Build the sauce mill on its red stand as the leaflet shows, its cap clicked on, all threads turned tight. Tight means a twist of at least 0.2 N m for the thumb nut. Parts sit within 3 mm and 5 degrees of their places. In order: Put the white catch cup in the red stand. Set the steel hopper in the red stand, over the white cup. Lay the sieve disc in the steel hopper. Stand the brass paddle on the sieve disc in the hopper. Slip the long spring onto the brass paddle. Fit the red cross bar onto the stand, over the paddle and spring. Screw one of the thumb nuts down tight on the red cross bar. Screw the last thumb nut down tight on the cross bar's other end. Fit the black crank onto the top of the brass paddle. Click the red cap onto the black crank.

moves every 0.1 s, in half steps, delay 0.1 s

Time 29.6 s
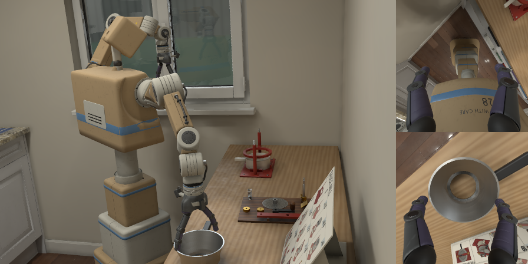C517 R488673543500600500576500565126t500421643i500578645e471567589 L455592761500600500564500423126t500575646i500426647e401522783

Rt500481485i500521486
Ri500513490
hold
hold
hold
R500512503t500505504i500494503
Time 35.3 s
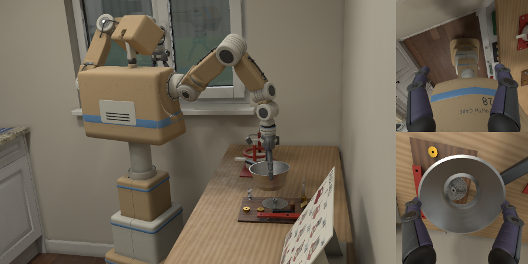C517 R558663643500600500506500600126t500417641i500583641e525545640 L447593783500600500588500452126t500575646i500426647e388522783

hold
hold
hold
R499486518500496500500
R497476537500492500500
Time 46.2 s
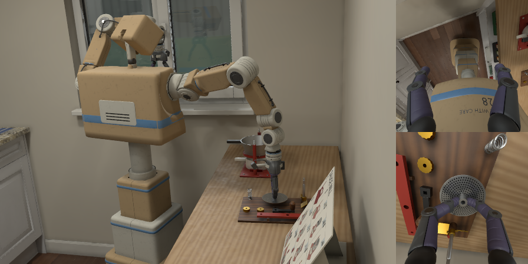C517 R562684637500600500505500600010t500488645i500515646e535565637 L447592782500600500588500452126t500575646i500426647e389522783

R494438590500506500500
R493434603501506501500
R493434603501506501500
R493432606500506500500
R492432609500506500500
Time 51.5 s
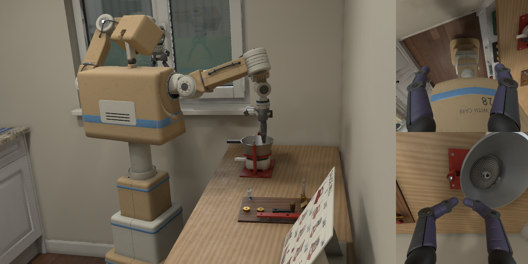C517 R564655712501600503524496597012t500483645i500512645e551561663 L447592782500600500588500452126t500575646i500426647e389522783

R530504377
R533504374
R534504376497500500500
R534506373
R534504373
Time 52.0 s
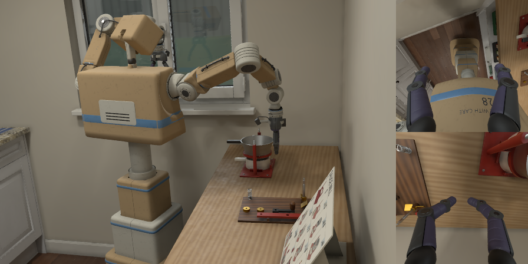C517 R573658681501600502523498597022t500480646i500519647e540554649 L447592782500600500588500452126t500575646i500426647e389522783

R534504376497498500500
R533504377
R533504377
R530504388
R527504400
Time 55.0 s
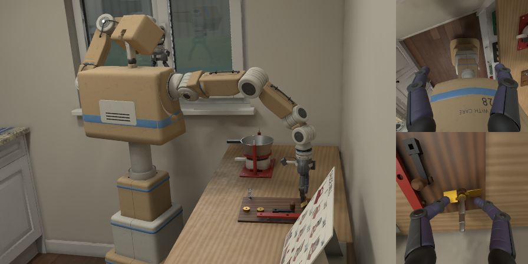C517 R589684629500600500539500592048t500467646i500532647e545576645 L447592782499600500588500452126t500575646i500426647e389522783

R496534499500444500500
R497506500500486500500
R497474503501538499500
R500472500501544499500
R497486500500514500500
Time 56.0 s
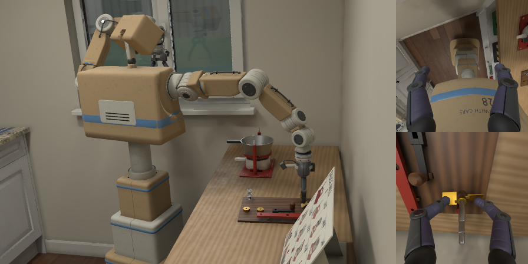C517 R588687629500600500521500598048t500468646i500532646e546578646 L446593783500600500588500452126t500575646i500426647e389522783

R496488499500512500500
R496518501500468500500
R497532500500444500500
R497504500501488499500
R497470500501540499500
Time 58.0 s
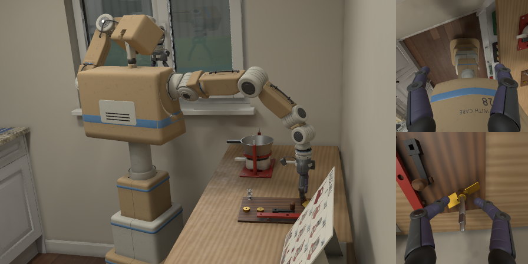C517 R588684628500600500535500594048t500467646i500532647e545576645 L447592782500600500588500452126t500575646i500426647e388522783

R496506501500494500500
R494468500500546500500
R494462500500546500500
R497486500500512500500
R499518499500468500500
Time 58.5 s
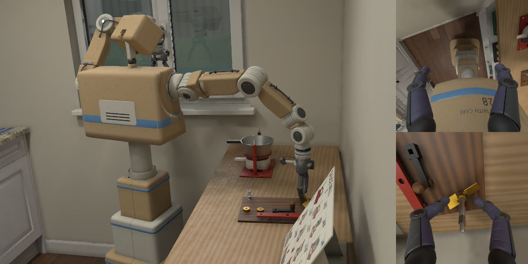C517 R588683629500600500542500591048t500467646i500532647e544575645 L447592782500600500588500452126t500575646i500426647e388522783

R499536499500444500500
R497508500500486500500
R496468501500542500500
R494462500501544499500
R496484499501514499500
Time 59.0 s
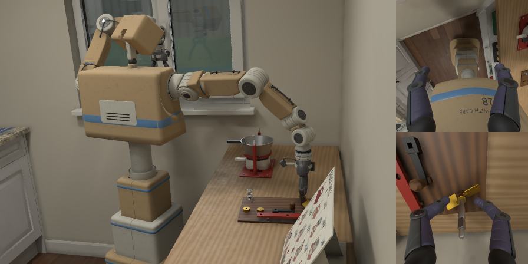C517 R588685629500600500535500594048t500467646i500532647e545577645 L447592782500600500588500452126t500575646i500426647e388522783

R499520499500468500500
R500538500500444500500
R497508500500486500500
R496466499500544500500
R494462500499546499500
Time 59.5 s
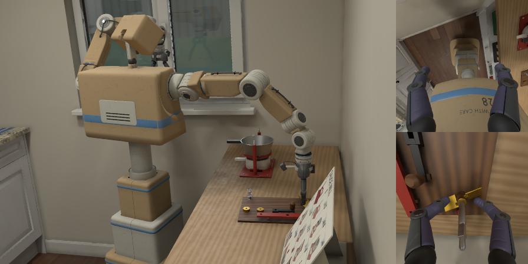C517 R588688629500600501523500597048t500467646i500532647e546579646 L447593782499600500588500452126t500575646i500426647e389522783

R496486501500514500500
R499518501500468500500
R499536499500444500500
R499506499500488500500
R497468500500542500500
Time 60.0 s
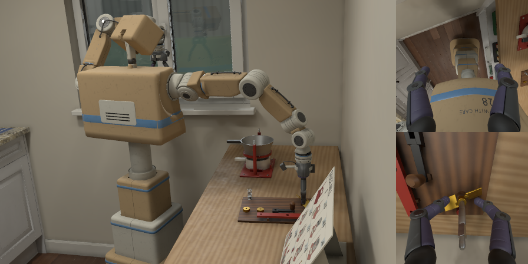C517 R588688629500600500523500597048t500467646i500532647e546579646 L447593782500600500588500452126t500575646i500426647e389522783

R494462500500546500500
R494486500500514500500
R497520500500468500500
R499536499500444500500
R499506499500486500500
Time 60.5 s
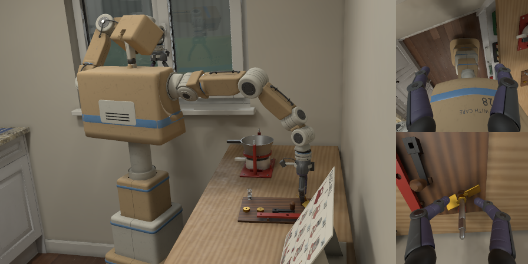C517 R588687629500600500528500596048t500467646i500532647e545577645 L447592782500600500588500452126t500575646i500426647e389522783

R497466500501542499500
R496462501500546497500
R494484500
hold
hold
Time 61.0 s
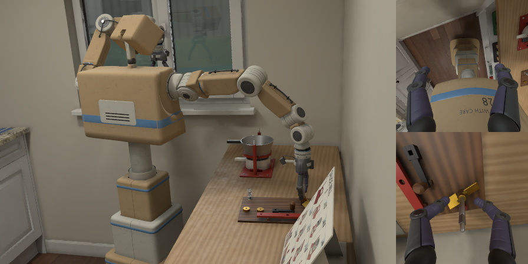C517 R588683629501600500543500590048t500467646i500532647e544575645 L446592783500600500588500452126t500575646i500426647e388522783

hold
hold
R497494500500500500500
hold
R497510500500486500500
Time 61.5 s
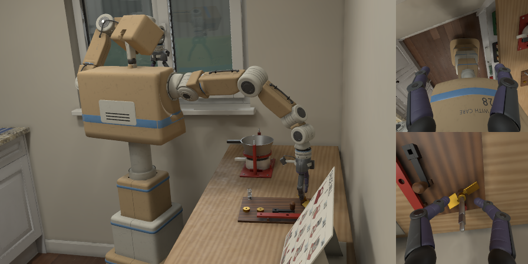C517 R588683629500600500543500590048t500467646i500532647e544575645 L447592782500600500588500452126t500575646i500426647e388522783

R496534499500458500500
R497524500500472500500
R497482500500526500500
R497460500500552500500
R494472500500532500500
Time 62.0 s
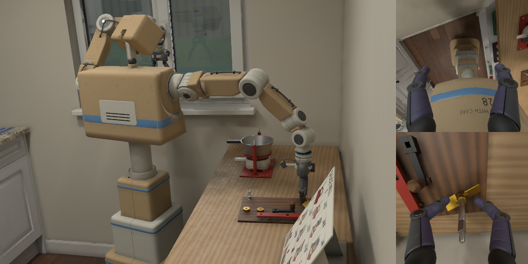C517 R588685629500600500541500591048t500467646i500532647e545577646 L447592782500600500588500452126t500575646i500426647e389522783

R496502501500490500500
R497532500500448500500
R499526499500460500500
R499484499500518500500
R497460500500550500500
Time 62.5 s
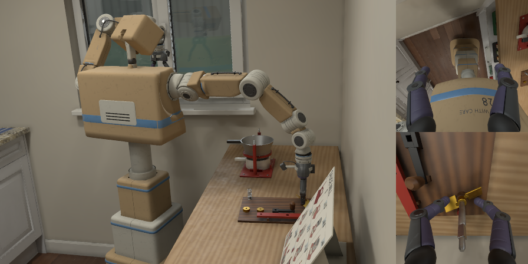C517 R588688629499600500529500596048t500467646i500532647e546579646 L447593782500600500588500452126t500575646i500426647e389522783

R494472500501534499500
R496504501500490500500
R497534500500448500500
R499526501500460500500
R499482499500520500500
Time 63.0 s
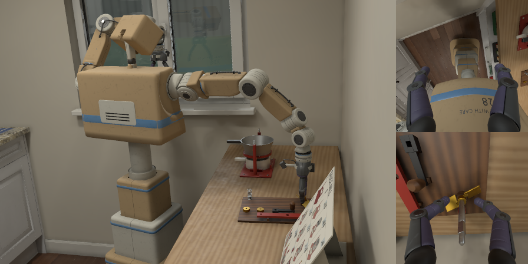C517 R588688629499600500528500596048t500467646i500532647e546578646 L447592782500600500588500452126t500575646i500426647e389522783

R496460499499550499500
R494474500500532500500
R497504500500490500500
R500534500500448500500
R497524500500460500500
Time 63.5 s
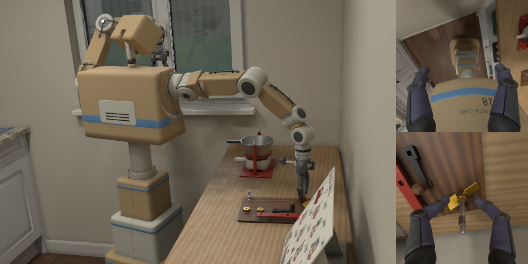C517 R588685629500600500540500592048t500467646i500532647e545576645 L447592782500600500588500452126t500575646i500426647e388522783

R497482500501518499500
R496460499500548497500
R494472500500534500500
R496502501500492500500
R500534500500448500500
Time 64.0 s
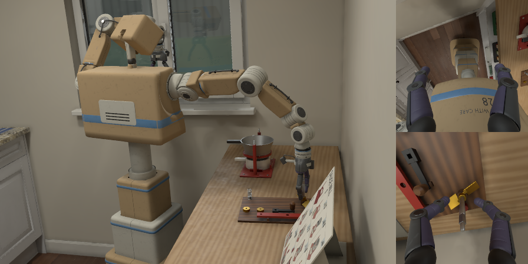C517 R588683629500600500547500588048t500467646i500532647e544575645 L446592782500600500588500452126t500575646i500426647e388522783

R499526499500460500500
R496484499500520500500
R496460499500550500500
R496472501500532500500
R496490501500510500500
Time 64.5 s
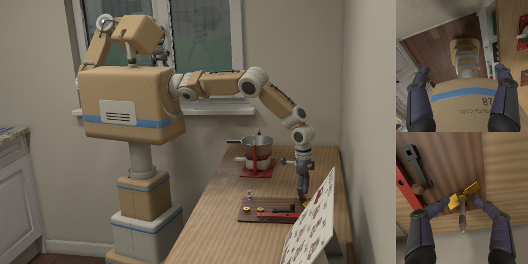C517 R588684629500600500545500590048t500467646i500532647e545576645 L447592782500600500588500452126t500575646i500426647e388522783

hold
hold
hold
hold
hold
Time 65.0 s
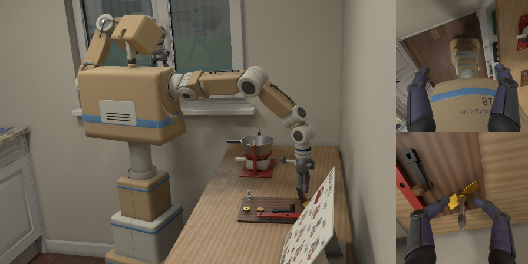C517 R588683629500600500548500587048t500467646i500532647e544575645 L447592782500600500588500452126t500575646i500426647e389522783

R497520500500472500500
R497536500500454500500
R497508500500494500500
R497468500501546499500e489488486
R497464500501546499500e487488484
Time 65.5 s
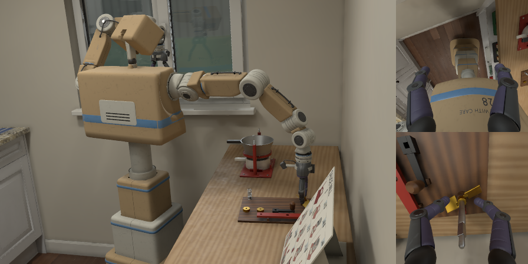C517 R588686629500600500540500591048t500467646i500532647e546578646 L447592782500600500588500452126t500575646i500426647e389522783

R496486499500514500500
R497518500500468500500
R499536501500444500500
R499506499499486499500
R496468499499542499500
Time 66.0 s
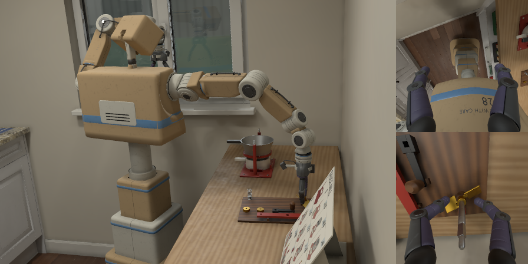C517 R588688629499600500532500595048t500467646i500532647e545579646 L447593782500600500588500452126t500575646i500426647e389523783

R494464500500546500500
R494486500500514500500
R499518501500468500500
R500536500500444500500
R499508499500486500500
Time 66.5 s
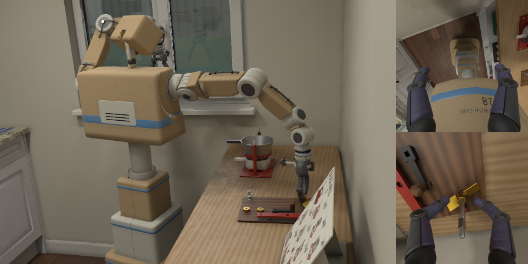C517 R588686629500600500540500592048t500467646i500532647e545577645 L447592782500600500588500452126t500575646i500426647e389523783

R496468499500540500500
R494462500501546499500
R494486500501514499500
R499518501500468500500
R500536500500444500500
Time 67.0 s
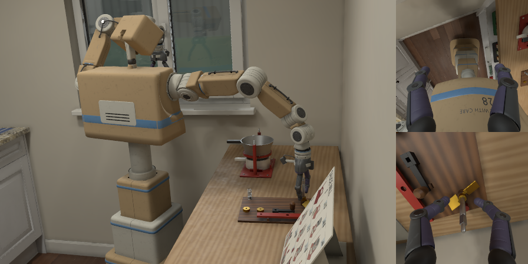C517 R588684629501600500550499587048t500467646i500532647e544576644 L446592782500600500588500452126t500575646i500426647e388523783

R499506499500488500500
R497466500500542500500
R494462500500544500500
R494486500500514500500
R497520500500468500500
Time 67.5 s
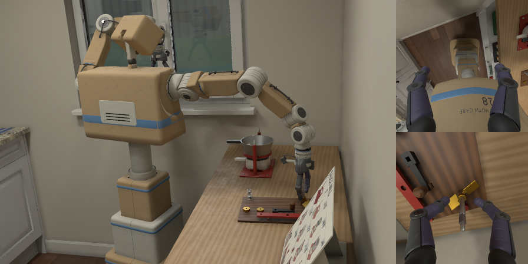C517 R588683629500600500553500585048t500467646i500532647e544576644 L447592782500600500588500452126t500575646i500426647e388523783

R500536500500444500500
R499508499500486500500
R497468500500542500500
R494462500499546499500
R494480500500520500500
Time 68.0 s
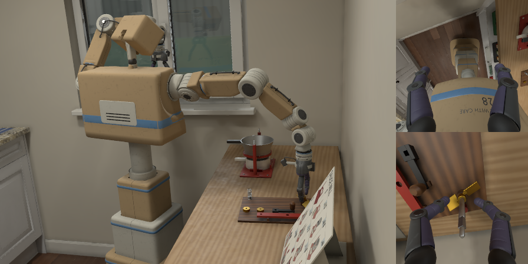C517 R588684629500600500550500586048t500467646i500532647e545577645 L447592782500600500588500452126t500575646i500426647e388523783

hold
hold
hold
hold
hold
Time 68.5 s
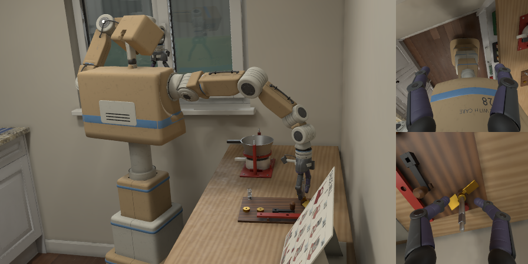C517 R588683629499600500554500584048t500467646i500532647e544576644 L447592782500600500588500452126t500575646i500426647e389523783

hold
R497522500500472497500
R497538500500454497500
R497508500500494500500
R497466500500544500500
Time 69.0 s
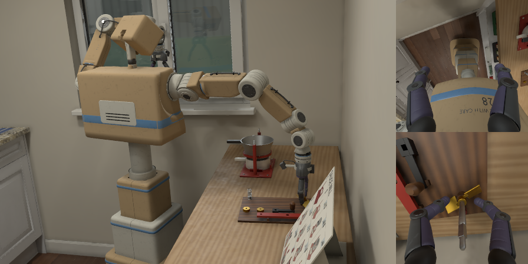C517 R588688629500600500538500593048t500467646i500532647e545579645 L447592782500600500588500452126t500575646i500426647e389523783

R497464500500546500500
R496486499500514500500
R497520500500468500500
R499536501500444500500
R497506500500486500500
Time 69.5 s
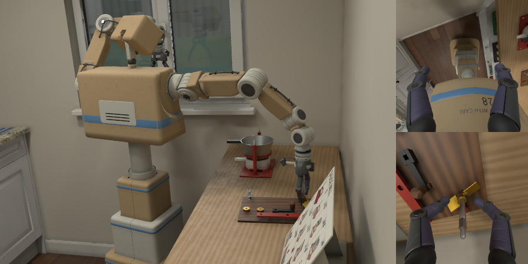C517 R588687629500600500545500589048t500467646i500532647e545577645 L447592782500600500588500452126t500575646i500426647e389523783

R496468499500540500500
R496462499501546499500
R496486501501516499500
R499520501500468500500
R500536500500444500500
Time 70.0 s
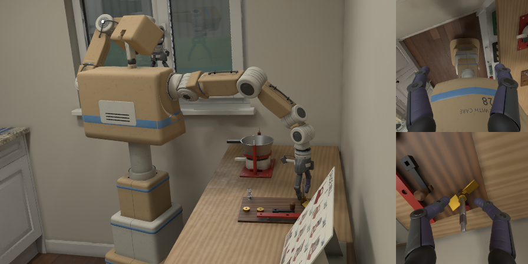C517 R588684629501600501555499583048t500467646i500532647e544576644 L446592782500600500588500452126t500575646i500426647e388523783

R499506499500486500500
R496466499499542499500
R494462500499546499500
R494486500500514500500
R499520501500468500500
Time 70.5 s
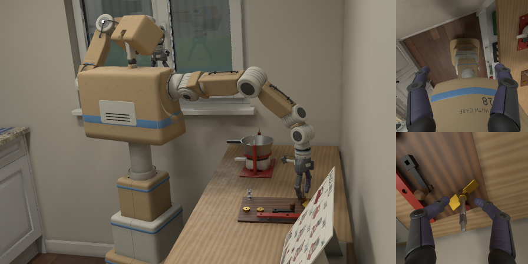C517 R588683629501600500558500581048t500467646i500532647e544576644 L446592782500600500588500452126t500575646i500426647e388523783

R500536500500444500500
R499508499500486500500
R496468499500540500500
R494462500501546499500
R494484500500516500500
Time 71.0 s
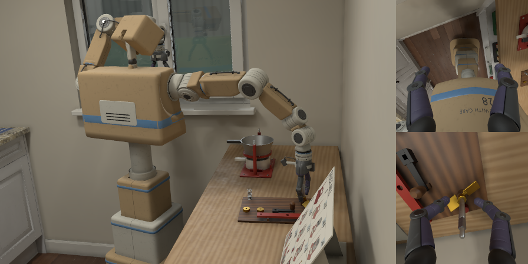C517 R588685629500600500551500586048t500467646i500532647e544577645 L447592782500600500588500452126t500575646i500426647e388523783

R497520500500468500500
R500536500500444500500
R499506499500486500500
R497466500500542500500
R494462500500546500500
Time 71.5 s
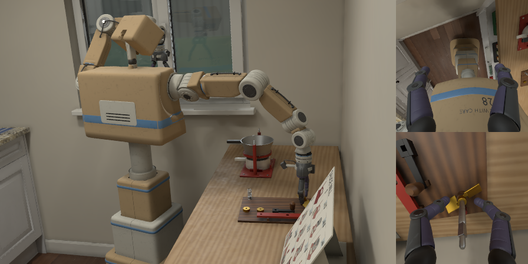C517 R588687628500600500546500589048t500467646i500532647e545579646 L447593782499600500588500452126t500575646i500426647e389523783

hold
hold
hold
hold
hold
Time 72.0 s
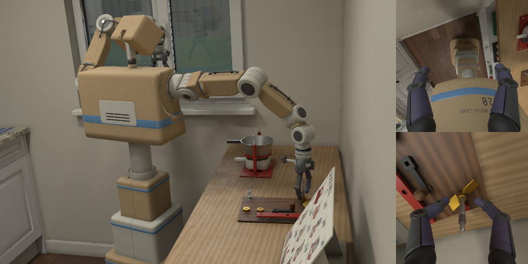C517 R588683629500600500559500581048t500467646i500532647e544576644 L447592782500600500588500452126t500575646i500426647e389523783

hold
hold
R497520500500470497500
R499536501500450497500
R497508500500492500500
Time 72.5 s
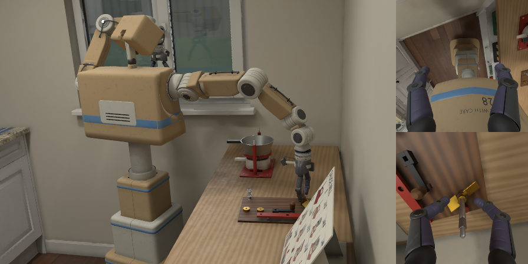C517 R588686629500600500547500588048t500467646i500532647e544577644 L447592782500600500588500452126t500575646i500426647e388523783

R499468499500546500500
R497464500500546500500
R494486500500512500500
R497518500500468500500
R499536501500444500500
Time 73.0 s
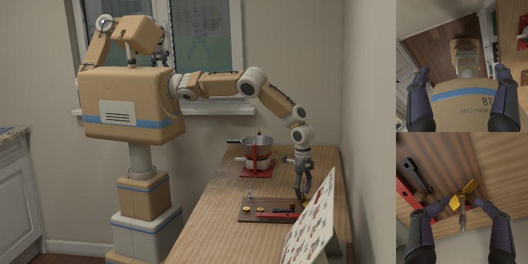C517 R588684629500600500559500581048t500467646i500532647e544576644 L447592782500600500588500452126t500575646i500426647e388523783

R499506499500486500500
R496466499500542500500
R494464500501546499500
R496486501501514499500
R499520501500468500500
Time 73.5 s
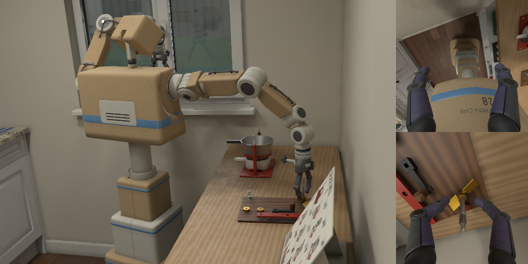C517 R588683629501600500562499579048t500467646i500532647e544576644 L447592782500600500588500452126t500575646i500426647e388523783

R500536500499444501500
R499506499500486500500
R496466499501542499500
R494464500500546497500
R494486500500514500500
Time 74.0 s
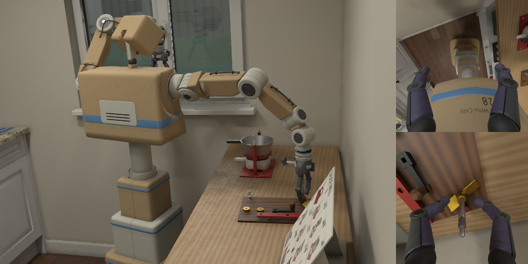C517 R588684629501600500559499581048t500467646i500532647e544577644 L447592782500600500588500452126t500575646i500426647e389523783

R497520500499468501500
R500536500500444500500
R499508499500486500500
R496466499500542500500
R494462500500544500500
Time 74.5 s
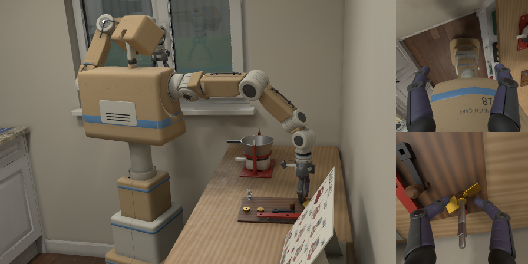C517 R588688629500600500546500589048t500467646i500532647e545579645 L447593782499600500588500452126t500575646i500426647e389523783

R496486501500514500500
R499520501500468500500
R500536500500444500500
R499506499500486500500
R496468499501540499500
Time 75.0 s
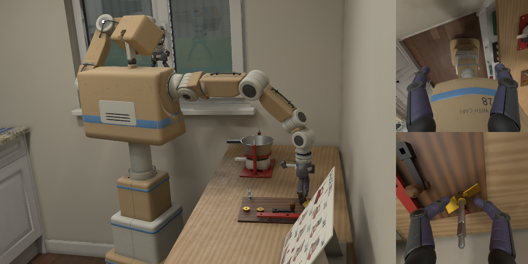C517 R588688629499600500542500591048t500467646i500532647e546579646 L447593782500600500588500452126t500575646i500426647e389523783

R494464500500544497500e486484483
R494482500500520500500
hold
hold
hold
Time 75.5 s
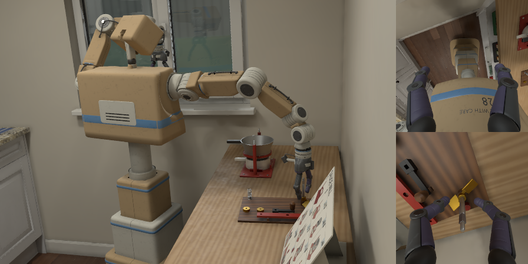C517 R588683629500600500562500578048t500467646i500532647e544577643 L447592782500600500588500452126t500575646i500426647e389522783

hold
hold
hold
R497522500499458499500
R497538500499428499500
